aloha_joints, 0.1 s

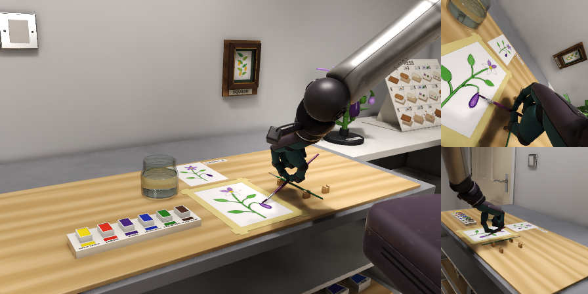R joints 25 49 63 127 63 -56 -89, 462 147 46, 11 -26 -96, 94 34 2, 0, tips 17 37 106, 19 53 109, 7 44 65, -10 42 58, -21 40 53. Torso joints 697. Base. Camera -306 469 359, 94 -20 -28, -19 -98 4
[0.434, 0.860, 1.105, 2.215, 1.103, -0.970, -1.555, 0.00, 0.017, 0.037, 0.106, 0.019, 0.053, 0.109, 0.007, 0.044, 0.065, -0.010, 0.042, 0.058, -0.021, 0.040, 0.053, 0.697, 0.000, 0.000, 0.000]

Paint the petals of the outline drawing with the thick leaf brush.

[0.422, 0.860, 1.106, 2.213, 1.108, -0.977, -1.549, 0.01, 0.018, 0.040, 0.105, 0.020, 0.049, 0.106, 0.006, 0.044, 0.065, -0.011, 0.043, 0.057, -0.020, 0.040, 0.054, 0.697, 0.000, 0.000, 0.000]
